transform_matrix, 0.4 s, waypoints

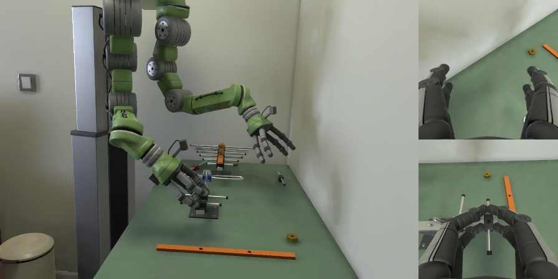R 394 -345 113, 76 17 -62, 23 -97 1, 0, tips 18 -7 146, 18 6 146, -18 16 146, -18 -15 146. L 561 -23 175, 64 -30 -71, -42 -91 0, 126, tips 18 74 147, 18 -74 147, -18 -74 147, -18 74 147. Base. Camera 650 -1152 444, -28 94 -20, 96 29 4
right matrix: 0.607 0.226 0.761 0.394 0.146 -0.974 0.173 -0.345 0.781 0.006 -0.625 0.113; gripper: 0.000; thumb: 0.018 -0.007 0.146; index: 0.018 0.006 0.146; middle: -0.018 0.016 0.146; ring: -0.018 -0.015 0.146
left matrix: 0.640 -0.422 0.642 0.561 -0.298 -0.907 -0.298 -0.023 0.708 -0.001 -0.706 0.175; gripper: 0.126; thumb: 0.018 0.074 0.147; index: 0.018 -0.074 0.147; middle: -0.018 -0.074 0.147; ring: -0.018 0.074 0.147
base: 0.000 0.000 0.000

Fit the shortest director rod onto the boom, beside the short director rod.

right matrix: 0.608 0.225 0.762 0.394 0.146 -0.974 0.172 -0.345 0.781 0.007 -0.625 0.110; thumb: 0.018 -0.006 0.145; index: 0.018 0.004 0.145; middle: -0.018 0.011 0.145; ring: -0.018 -0.010 0.144
left matrix: 0.640 -0.422 0.642 0.561 -0.298 -0.907 -0.299 -0.021 0.708 0.000 -0.706 0.175; thumb: 0.018 0.070 0.147; index: 0.018 -0.071 0.147; middle: -0.018 -0.071 0.147; ring: -0.018 0.071 0.147
